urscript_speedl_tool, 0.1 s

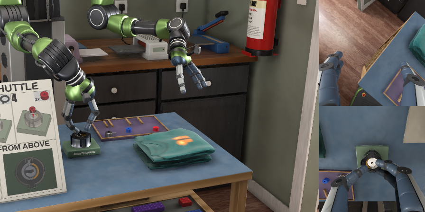R -218 554 1422, 0 100 0, -88 0 -47, 18, tips 0 -18 146, 12 17 147, -12 16 147. L 138 514 1748, 41 84 -35, -52 -10 -85, 126, tips 0 75 145, 12 -74 147, -12 -74 147. Base. Camera 1497, 1 32 95, 100 -3 0

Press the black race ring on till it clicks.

speedl(in_tool([0.001, 0.001, 0.012, 0.00, 0.00, 0.00]), a=5) # right
rq_move(220) # right
set_thumb([0.000, 0.000, 0.000]) # right
set_index([0.000, 0.000, 0.000]) # right
set_middle([0.000, 0.000, 0.000]) # right
speedl(in_tool([0.000, 0.000, 0.000, 0.00, 0.00, 0.00]), a=5) # left
rq_move(0) # left
set_thumb([0.000, 0.000, 0.000]) # left
set_index([0.000, 0.000, 0.000]) # left
set_middle([0.000, 0.000, 0.000]) # left
set_base([0.000, 0.000, 0.00])
